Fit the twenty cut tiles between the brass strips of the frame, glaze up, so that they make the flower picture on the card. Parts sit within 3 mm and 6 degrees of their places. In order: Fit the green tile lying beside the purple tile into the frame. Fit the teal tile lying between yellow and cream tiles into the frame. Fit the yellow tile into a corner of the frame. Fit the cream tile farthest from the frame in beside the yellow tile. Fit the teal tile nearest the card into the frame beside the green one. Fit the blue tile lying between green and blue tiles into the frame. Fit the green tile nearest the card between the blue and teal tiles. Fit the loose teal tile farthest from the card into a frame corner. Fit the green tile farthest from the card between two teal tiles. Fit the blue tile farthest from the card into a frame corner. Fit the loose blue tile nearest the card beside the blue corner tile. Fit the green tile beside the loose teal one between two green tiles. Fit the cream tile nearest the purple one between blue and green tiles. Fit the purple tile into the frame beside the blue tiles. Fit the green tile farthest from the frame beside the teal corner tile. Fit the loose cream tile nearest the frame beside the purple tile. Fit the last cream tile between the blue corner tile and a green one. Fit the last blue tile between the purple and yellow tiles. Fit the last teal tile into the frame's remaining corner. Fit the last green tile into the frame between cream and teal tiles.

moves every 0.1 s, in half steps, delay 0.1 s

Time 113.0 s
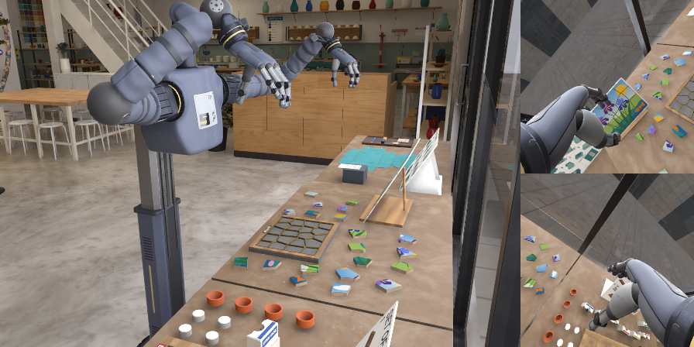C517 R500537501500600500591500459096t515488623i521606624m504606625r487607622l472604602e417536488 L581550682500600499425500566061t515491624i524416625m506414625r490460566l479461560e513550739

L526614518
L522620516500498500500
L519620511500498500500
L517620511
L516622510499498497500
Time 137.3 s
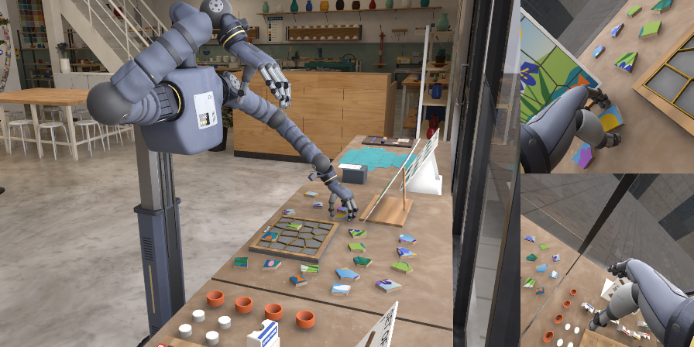C517 R500537501500600500591500459096t515488623i521606624m504606625r487607622l472604602e416536488 L577672653500600500419500559062t515492625i524415626m506414626r491460566l479461559e515587725

hold
Lt500492500i500507500m500509500
Lt500488500i500511500m500512500
Lt500489500i500511500m500512500
Lt500491500m500506500
Lt500501500i500502500m500501500
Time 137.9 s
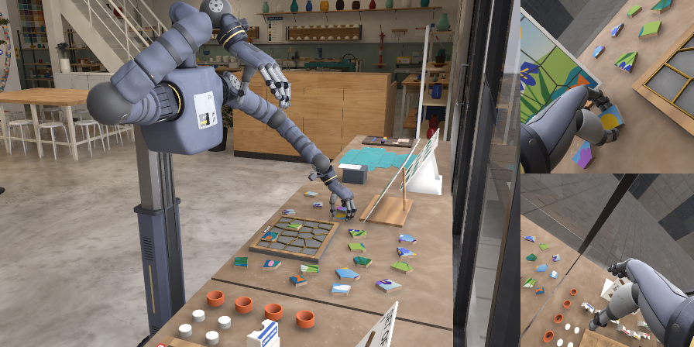C517 R500537501500600500591500459096t515488623i521606624m504606625r487607622l472604602e416536488 L577672653500600500419500559042t515482625i524426626m506426626r491460566l479461559e515587725

Lt500497499i499503499m500503499r500500499l500500499
Lt500494498i499504499m500504498r500500497l500500497
hold
Lt501492499i500504500m500504499r499500497l501500497
Lr499500497
Lr500500497l500499498
Lt500492499r500500497l500499498
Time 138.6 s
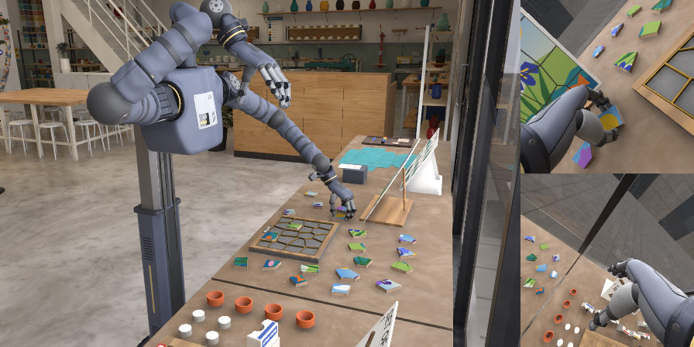C517 R500537501500600500591500459096t515488623i521606624m504606625r487607622l472604602e416536488 L577672653500600500419500559040t515482624i524427626m506427625r490460562l479461556e515587725

hold
L499490497
L496470492r500499499l500499499
L488450474500498500500
L473440450500494500500
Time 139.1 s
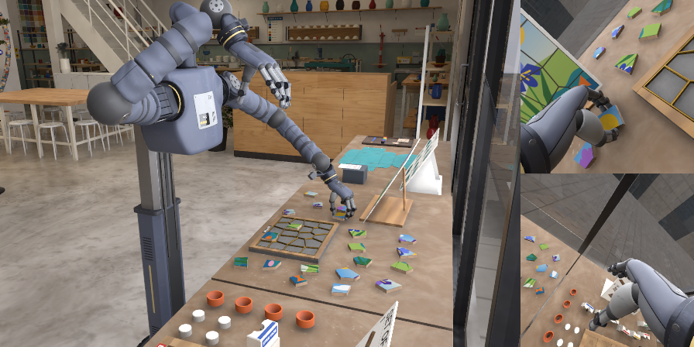C517 R500537501500600500591500459096t515488623i521606624m504606625r487607622l472604602e416536488 L577668652500600500419500559040t515482624i524427626m506427625r490459559l479459553e515585726

L461442424500494500500r500499499e510508484
L451452406500492500500e517524466
L446464396500490500500
L443476392502490501500
L443484392502492501500
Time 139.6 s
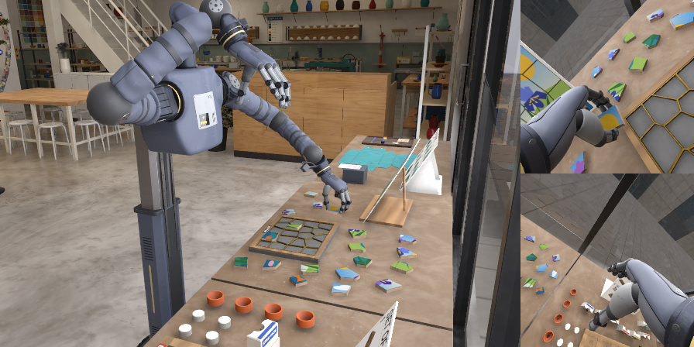C517 R500537501500600500591500459096t515488623i521606624m504606625r487607622l472604602e417536488 L565655629500600500415500552040t515482624i524427626m506427625r490458558l478459553e519594715

L441492392500492500500
L442502390500490500500e505554402
L442510390500490500500
L445514393500492500500
L444522397500492500500
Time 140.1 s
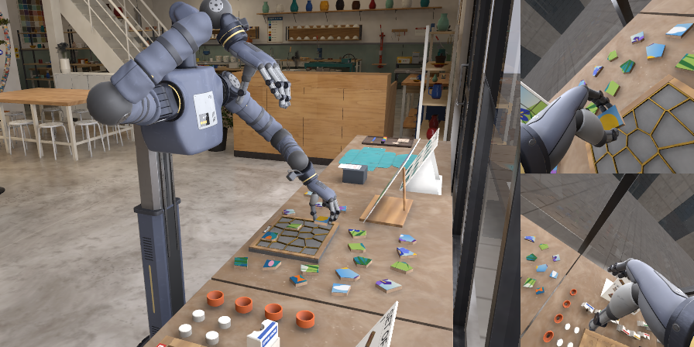C517 R500537501500600500591500459096t515488623i521606624m504606625r487607622l472604602e417536488 L549655599500600500411500545040t515482624i524427626m506427625r490458558l478459553e519608688

L448526407500492500500e480532401
L457526423500494500500e480522419
L472524443498496499500e483516441
L482524466
L490516486500498500500
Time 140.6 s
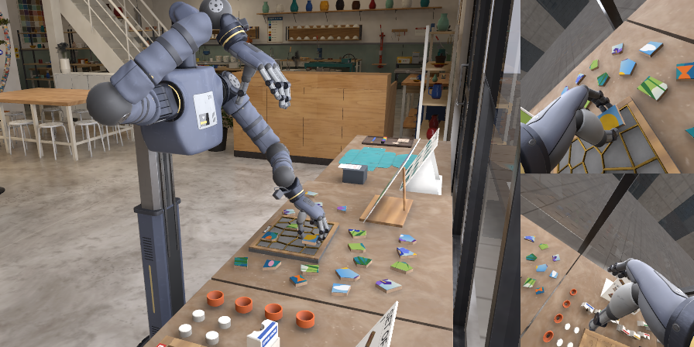C517 R500537501500600500591500459096t515488623i521606624m504606625r487607622l472604602e417536488 L538662578500600500408500539040t515482624i524427626m506427625r490458558l478459553e514615669

L497506497
hold
L500500500
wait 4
L502502501
L502506501
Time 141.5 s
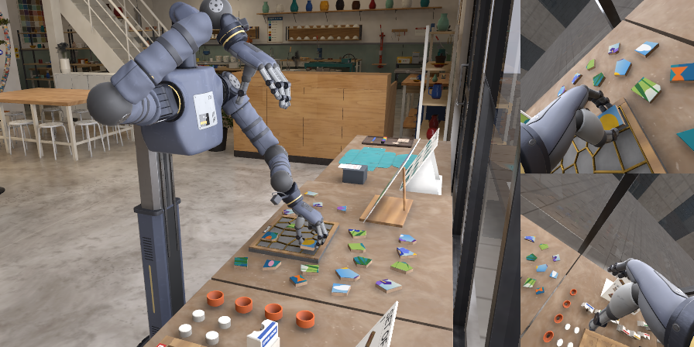C517 R500537501500600500591500459096t515488623i521606624m504606625r487607622l472604602e417536488 L538664577500600500408500539040t515482624i524427626m506427625r490458558l478459553e513615668

L501514503
L499518502
L500514500
L500508500
L500504500
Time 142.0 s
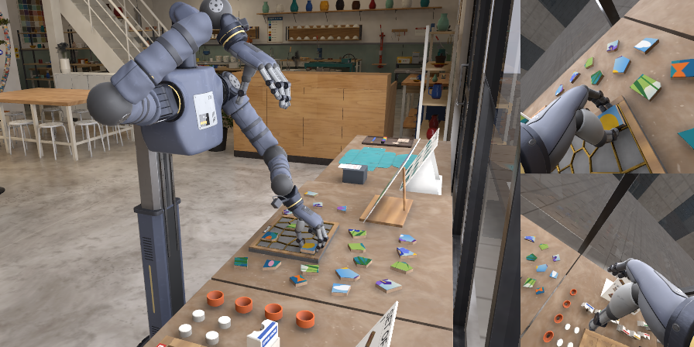C517 R500537501500600500591500459096t515488623i521606624m504606625r487607622l472604602e417536488 L538667577500600500408500539040t515482624i524427626m506427625r490458558l478459553e512616668

hold
Lt501493499i500504499l500500499
hold
Lt501494499i500503499m500503499
Lt500498500i500501500m500501500l500500501
